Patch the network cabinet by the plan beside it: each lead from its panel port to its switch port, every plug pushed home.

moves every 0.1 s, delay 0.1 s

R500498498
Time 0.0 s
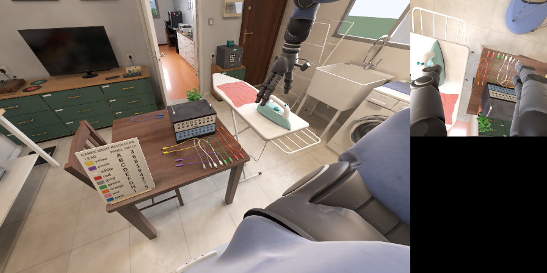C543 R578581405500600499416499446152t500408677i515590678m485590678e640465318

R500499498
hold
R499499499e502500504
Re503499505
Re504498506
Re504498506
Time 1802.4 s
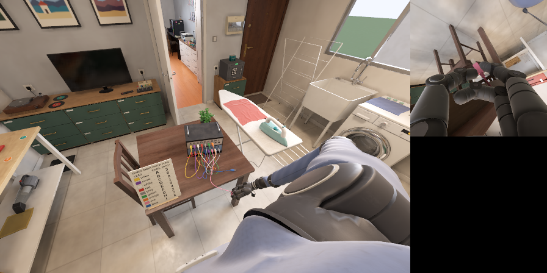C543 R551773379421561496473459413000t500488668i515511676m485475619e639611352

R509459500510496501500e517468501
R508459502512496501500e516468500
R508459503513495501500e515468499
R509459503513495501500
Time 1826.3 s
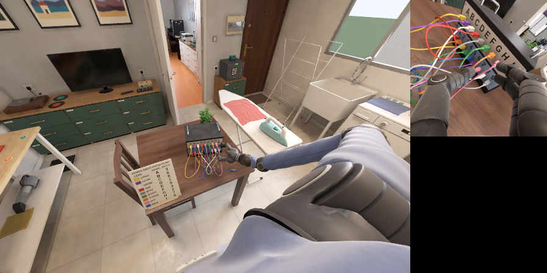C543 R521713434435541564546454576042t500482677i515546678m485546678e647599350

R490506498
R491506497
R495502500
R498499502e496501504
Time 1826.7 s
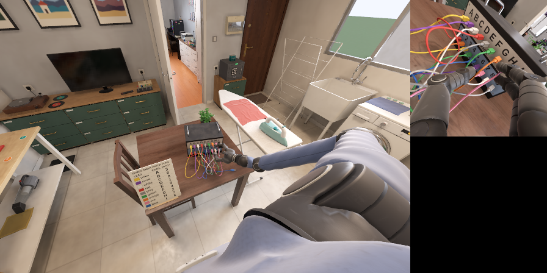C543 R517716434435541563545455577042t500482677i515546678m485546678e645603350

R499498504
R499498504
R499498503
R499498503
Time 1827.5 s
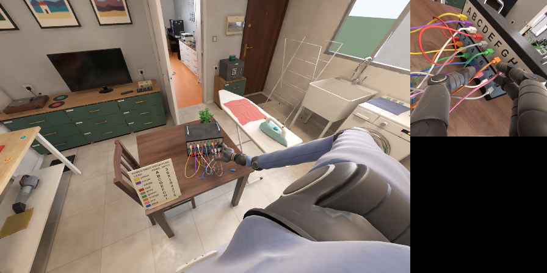C543 R517716437435541564546455576039t500482677i515545678m485542677e644603352

R498498506i500504501m500515501
R498499506i500505501m500518501
R499498507i500507501m500519500
R499497507i500509501
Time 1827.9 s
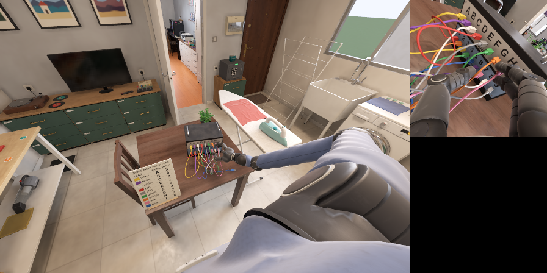C543 R517717438435541564546454576039t500482677i515545678m485542677e643603352

R499496508
R498495508
R497495506i500495499m500508502
R495496506
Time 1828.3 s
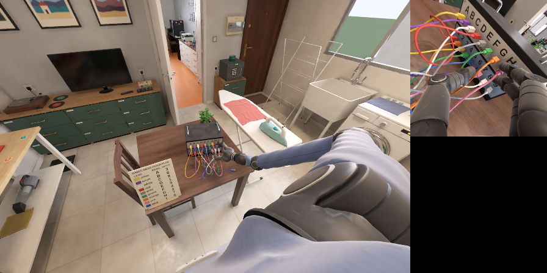C543 R517716438435541564546455576042t500482677i515553679m485540676e644603352

R495497505i500494499m500511502
R495499504i500498500m500515502
Rm500519501
R497499504
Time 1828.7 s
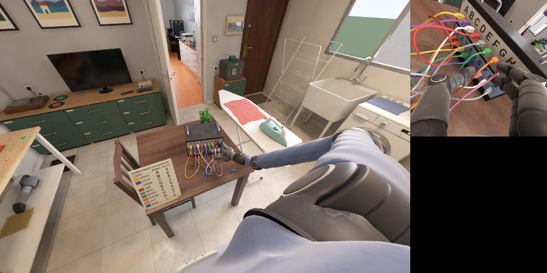C543 R516716439436541565547454576039t500482677i515547678m485539676e643604352

Rm500519501
Ri500498500m500519501
R498497504i500497500
R497496504i500496501
Ri500495501
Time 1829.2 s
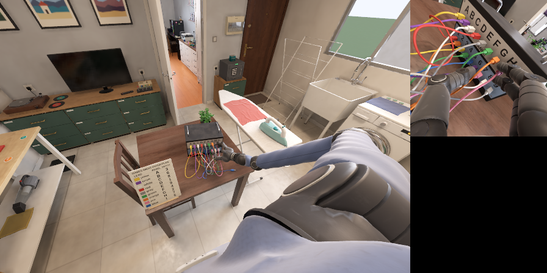C543 R516717438435541564547455576039t500482677i515548678m485540676e643604352

Ri500494501
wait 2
R498497496
R500496489
R508491489
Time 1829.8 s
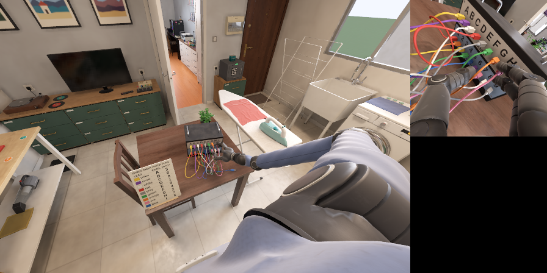C543 R516716437435541564547455576042t500482677i515548679m485545676e644603352

R517486492i500499498m500500502
R522490492i500503499m500490503
R521498490m500490501
R514501492
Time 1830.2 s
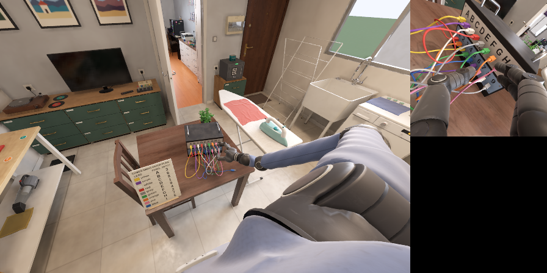C543 R523713433435542563546455577042t500482677i515545678m485549679e648596350

R505500497m500499499
R500500499
hold
hold
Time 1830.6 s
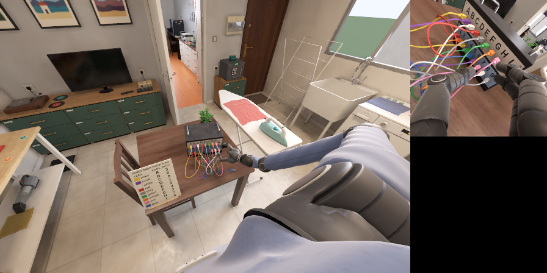C543 R526714432435541563545455577041t500482677i515546678m485546678e649596349

hold
R490496502
R481496506500501500500
R481499504
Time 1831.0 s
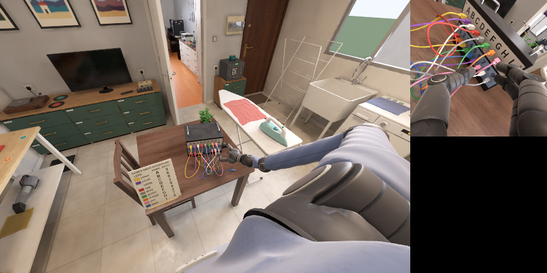C543 R523713433435541563546454577041t500482677i515546678m485546678e647598350

R487503500
R490506497
R491506497
R495503499
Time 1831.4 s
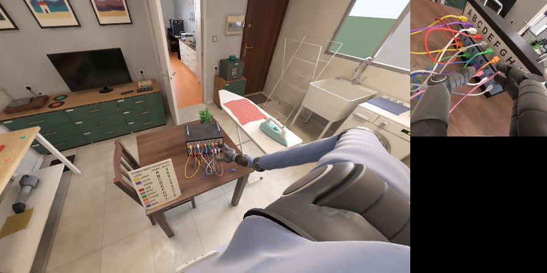C543 R518716434435541564546455576042t500482677i515546678m485546678e645602350

R497500502
R498498504
R499498504
R499497504
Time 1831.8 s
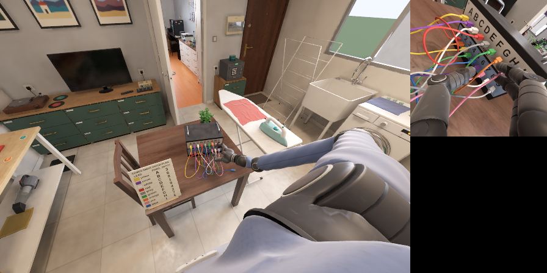C543 R517716435435541564546455576042t500482677i515546678m485546678e644603351

R499497503
R499497503m500502500
R498498504m500505501
R498498505i500501500m500509501
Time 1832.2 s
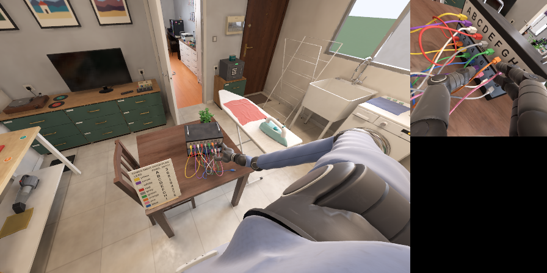C543 R517716437435541564546455576040t500482677i515546678m485543677e644604351

R498497506i500503500m500512501
R498498507i500504501m500514501
R498498507i500506501m500516501e497499505
R498498507m500518501
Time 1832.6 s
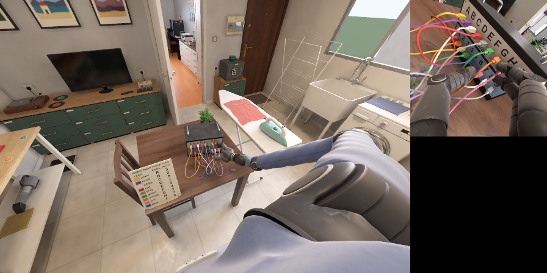C543 R516717438436541565547455576040t500482677i515547678m485541677e643604352

R499497508m500519500
R498496508i500499500
R498495507i500497499
R497495507i500495499m500519501
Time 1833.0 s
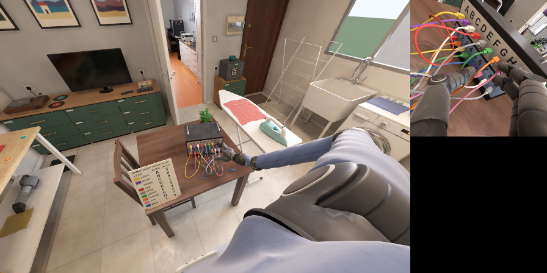C543 R517716438436541565547454576039t500482677i515549678m485539675e643603353

R495496506i500493499
R495497506i500493499m500519501
R495498505
R496499506
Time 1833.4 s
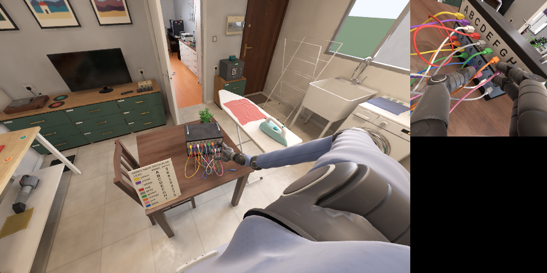C543 R516716439436541565547455575037t500482677i515544677m485539674e643603352

R497499506
Ri500505501m500504503
R498498505i500508502m500503503
R497498505i500509502m500502503
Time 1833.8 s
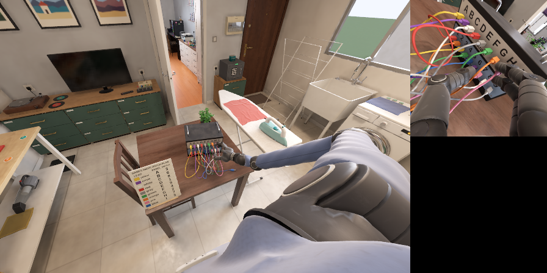C543 R516716439436541565548454575037t500482677i515545678m485538674e643604353

R497498504i500508502m500505503
Rm500510503
Ri500504500m500515502
hold
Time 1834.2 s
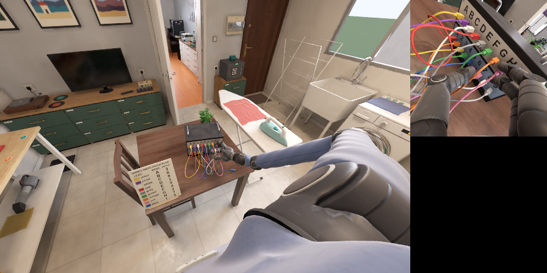C543 R516716439436541565547454576038t500482677i515551680m485535675e643604352

hold
R499497495
R502496488
R509491488i500492499m500509502
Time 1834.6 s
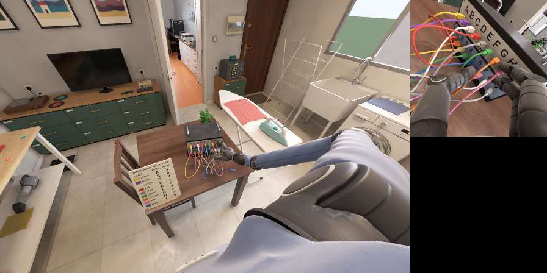C543 R516716437436541564547455576043t500482677i515553679m485542676e644603352

R517487491i500486498m500506502
R521490491i500488498m500502502
R520498491i500498500m500499501
R513501493i500504501m500497500
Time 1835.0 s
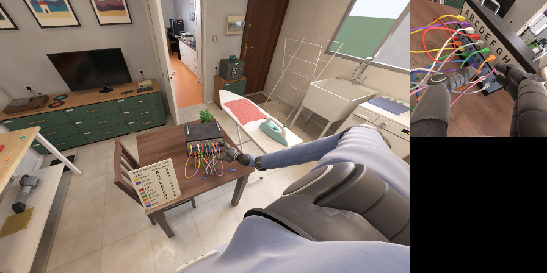C543 R523713433435542564546455576041t500482677i515541677m485550679e648596350

R506500497m500497499
hold
hold
Ri500501500
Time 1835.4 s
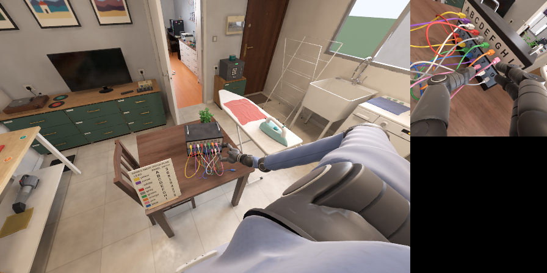C543 R526714433435542564546455576042t500482677i515546678m485547678e649596349

hold
hold
R491497502
R483496505501500499500
R482499503
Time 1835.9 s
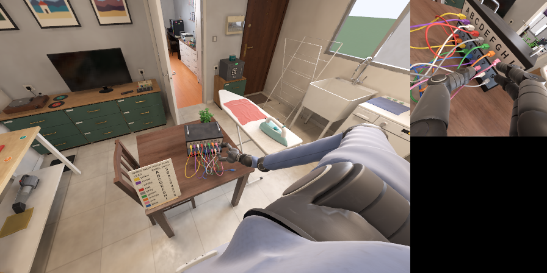C543 R522713434435541564546454576042t500482677i515546678m485547678e647597350

R488503499
R490506496
R491506496
R494503499
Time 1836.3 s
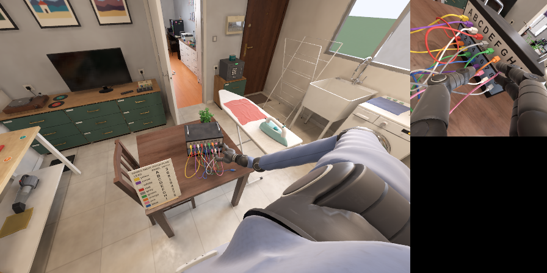C543 R518716433435541564546454576042t500482677i515546678m485547678e645602350

R498499503
R499498504
R499498504
R499498503
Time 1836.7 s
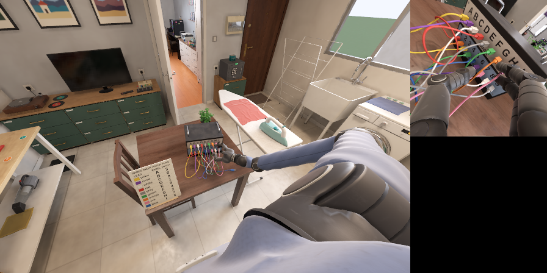C543 R517716435436542564546454576042t500482677i515546678m485547678e645603351

R499498502
R499498501
R499498502m500501501
Ri500501500m500502501
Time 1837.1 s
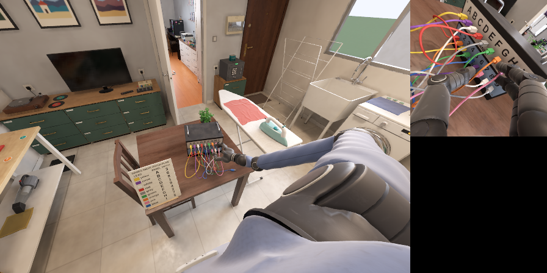C543 R517716436436542564546454576041t500482677i515546678m485545678e644603351

Ri500502500m500504502
Ri500503500m500506502
R498498500500499500500i500504500m500509501
Ri500504500m500511500
Ri500502500m500512499
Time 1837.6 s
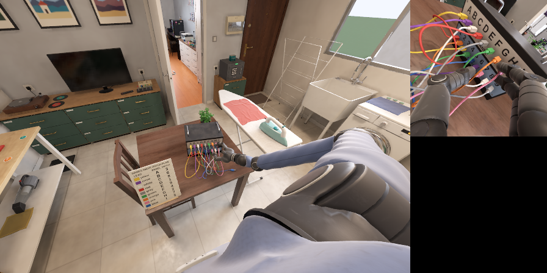C543 R517716436436542564546454576042t500482677i515548678m485546679e644603351

R499497502i500499501m500512499
R489499506i500497501m500512499
R472504513i500495501e482518509
R466504516i500495501m500513501
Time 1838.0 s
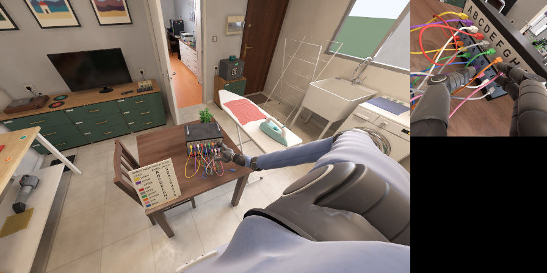C543 R513718437436541565546454576040t500482677i515544678m485546677e641607353

R475501514i500498501m500511502
R480500512i500502503m500508502
R482500512i500501503
Rm500505502
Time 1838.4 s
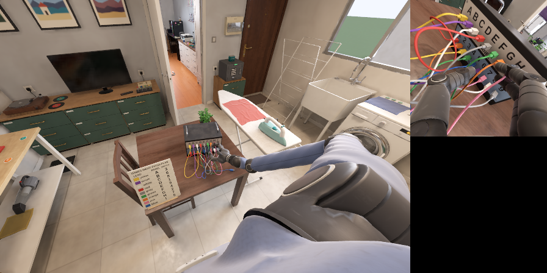C543 R509719439437539568550453573041t500482676i515544676m485547678e638611353

Ri500499503m500504502
Rm500503502
Ri500498503m500503501
Ri500497503m500503499
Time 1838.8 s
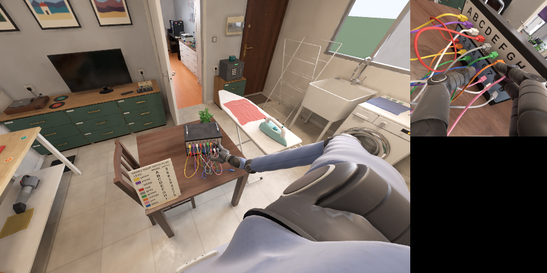C543 R509719439438538568550453573040t500482676i515543676m485546680e638611353

Ri500497503m500503498
Ri500496503m500504496
R487499508m500506496
R492499505i500496503m500508498
R496499502m500510501
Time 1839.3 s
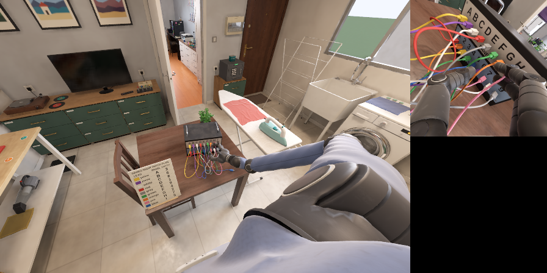C543 R509718439437539568550453573039t500482676i515542676m485545675e638611353

R499499500i500497503m500506502
R502499498i500500503m500501503
R505498496i500503503m500497503
R510498494i500506501m500494503
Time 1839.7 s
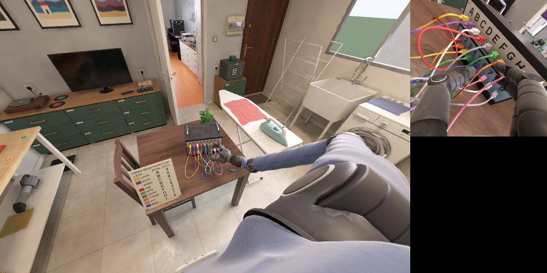C543 R512718437436540566547453575041t500482676i515543679m485548677e641608352

R516497493i500508499m500495502
R518495493i500504498m500499500
R518492494i500500498m500502499
R516491494i500497498m500503499
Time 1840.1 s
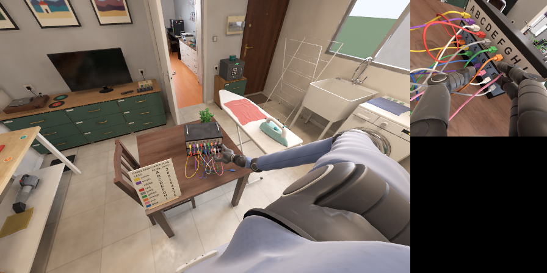C543 R518717435435541564546454576042t500482676i515549679m485543679e645602350

R513491494i500497499
R509492495i500499500
R504494497m500501499
hold
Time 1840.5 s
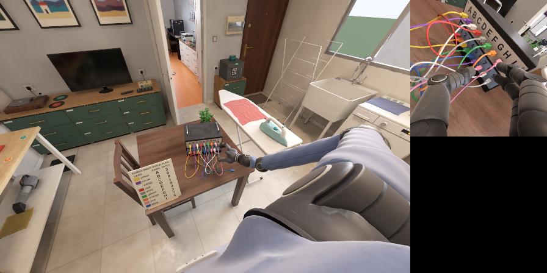C543 R523714433435542564545454576042t500482676i515547678m485546679e648598350

R500498499
hold
hold
R493498502
R487498505500501501500
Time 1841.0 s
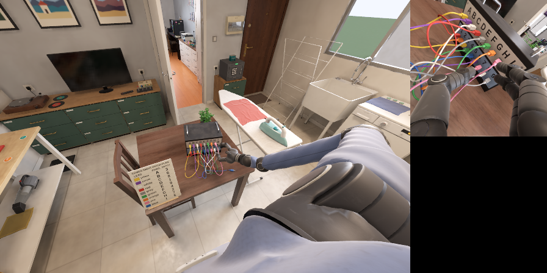C543 R523714433435542564545454576042t500482676i515547678m485547678e647598350

R486500504
R489503499
R490504497
R491504497
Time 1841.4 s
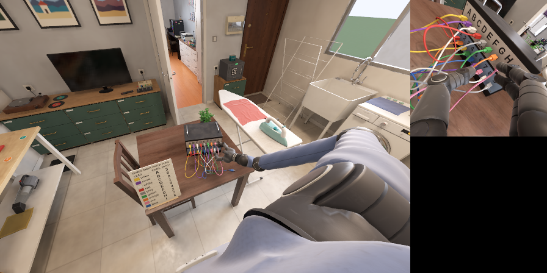C543 R518715435435541564546454576042t500482676i515547678m485547678e645602350

R494502499
R497500502
R499498503
R499498503e497499504
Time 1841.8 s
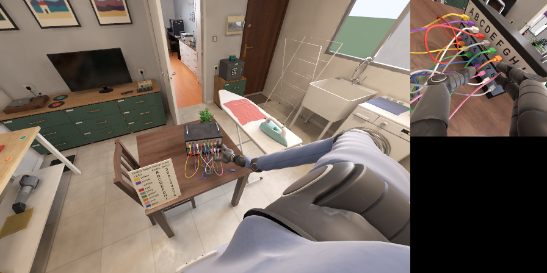C543 R516717435435541564546454576042t500482676i515547678m485547678e644604351

R499498503
R498497504
hold
R498497500m500501501
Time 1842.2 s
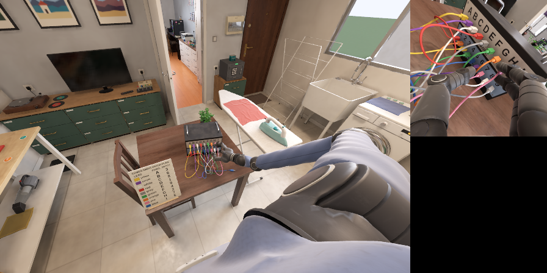C543 R515717437435541564546454576041t500482676i515547678m485545677e643604352

Rm500502501
R497497500m500504502
R497497500m500506501
R497497500m500508501
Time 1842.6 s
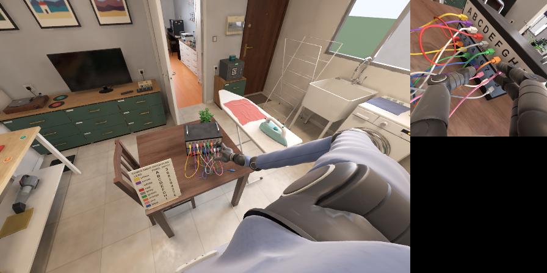C543 R515716437436541564547454576041t500482676i515547678m485544678e643604352

Rm500511501
Rm500512500
Rm500514500
Rm500514499
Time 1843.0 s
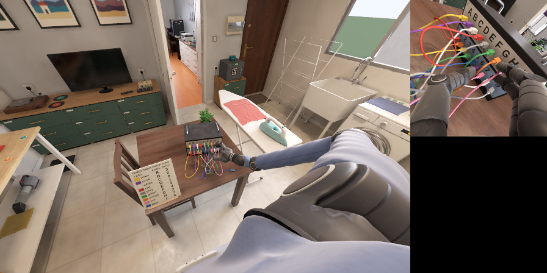C543 R514716437436541565547454576042t500482676i515547678m485546678e643604352

hold
Rm500511500
Rm500508501
Rm500506502
